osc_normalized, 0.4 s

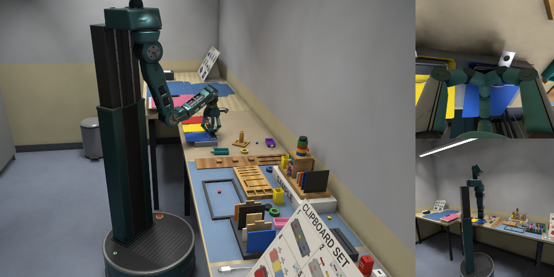R 207 342 842, 8 -15 -98, 38 -91 17, 0, tips 0 -6 134, 6 4 134, -7 4 134. Base. Camera 1091 -1169 1569, -47 79 -40, 86 52 1

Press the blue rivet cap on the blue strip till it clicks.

[0.010, 0.015, 0.061, 0.000, 0.000, 0.000, 1.00, 0.000, -0.168, 0.080, 0.180, 0.102, 0.129, -0.171, 0.104, 0.130, 0.000, 0.000, 0.000]
